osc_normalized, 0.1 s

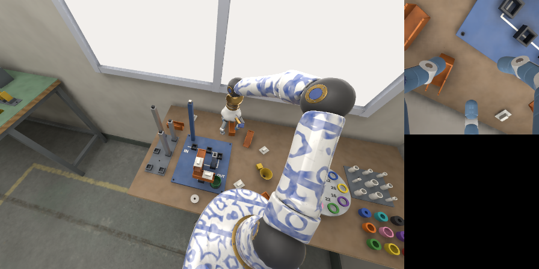R 533 157 149, -1 0 -100, -9 100 0, 70, tips 0 -43 146, 37 21 147, -37 21 146. Base. Camera 10 168 814, 55 13 -82, 24 -97 0

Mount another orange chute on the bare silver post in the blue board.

[0.111, -0.024, -0.064, 0.000, -0.012, 0.018, 0.01, 0.000, 0.000, 0.000, 0.000, 0.000, 0.000, 0.000, 0.000, 0.000, 0.000, 0.000, 0.000]
